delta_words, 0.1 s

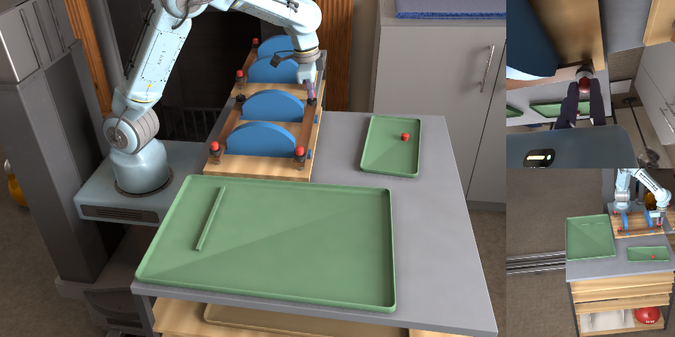R 122 572 1161, 13 99 -3, 20 0 98, 17. Base. Camera 654, -4 58 82, 100 6 0

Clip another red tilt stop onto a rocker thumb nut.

R down 5 close 17 B500500500
